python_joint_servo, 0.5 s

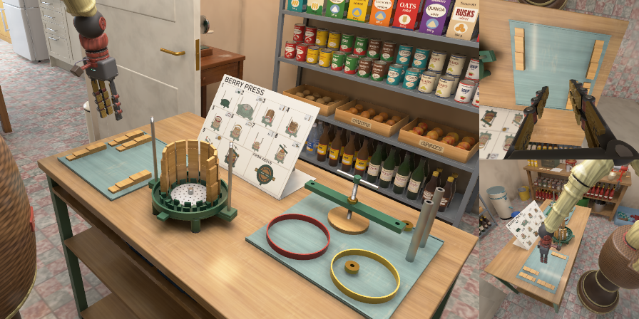R joints -49 29 29 92 -6 23 22, 431 449 192, 11 6 -99, -55 83 -1, 44. Torso joints 393. Base. Camera 314 -772 678, 37 79 -48, 91 -40 4
arm.servo_j([-0.862, 0.499, 0.502, 1.611, -0.110, 0.407, 0.376])
arm.gripper.move(0.044)
torso.move(0.393)
base.move(0.000, 0.000, 0.000)

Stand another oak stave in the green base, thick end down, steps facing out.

arm.servo_j([-0.910, 0.840, 0.461, 1.258, -0.214, 0.428, 0.694])
